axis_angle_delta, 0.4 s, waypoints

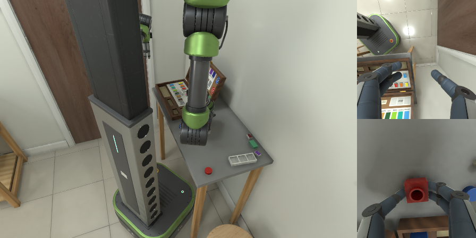R 317 -137 827, 0 0 -100, -87 50 0, 38, tips 0 -27 145, 12 28 147, -12 28 146. L 399 394 1042, 0 0 -100, 66 75 0, 59, tips 0 39 146, 12 -38 147, -12 -37 147. Base. Camera -489 -590 1700, 57 46 -68, 64 -77 2

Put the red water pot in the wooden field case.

right position: 0.0 0.0 1.2; gripper: 2.3; thumb: 0.0 1.8 -0.6; index: 0.0 -1.6 -0.4; middle: 0.0 -1.5 -0.4
left gripper: 6.0; thumb: 0.0 0.1 0.0; index: 0.0 0.0 0.0; middle: 0.0 0.0 0.0
base: 0.0 0.0 0.0
